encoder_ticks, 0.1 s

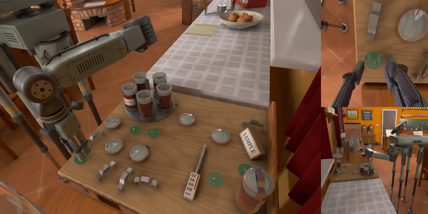R joints -21 107 78 127 -110 -89 -18, 484 -262 49, 0 0 -100, 100 1 0, 40. Torso joints 541. Base. Camera 888 -457 504, -34 67 -66, 91 40 -7
1808,3263,2941,3491,795,1035,1846,40,541,0,0,2048

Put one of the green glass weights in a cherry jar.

1808,3261,2943,3492,798,1037,1845,40,541,0,0,2048
